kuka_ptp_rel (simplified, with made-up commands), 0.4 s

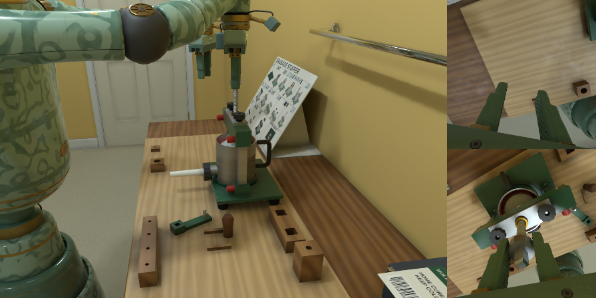R joints 93 -3 -64 53 123 -138 -62, 569 -3 301, 0 0 -100, -24 -97 0, 28. L joints 88 49 -71 90 130 -128 -125, 524 298 265, 0 0 -100, -52 -85 0, 36. Torso joints 340. Base. Camera 412 -822 485, 14 91 -39, 99 -15 -1

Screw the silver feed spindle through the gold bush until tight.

R: PTP_REL {A1 4.20, A2 1.64, A3 -9.54, A4 0.19, A5 4.20, A6 8.34, A7 43.46}
R: GRIP(23.7)
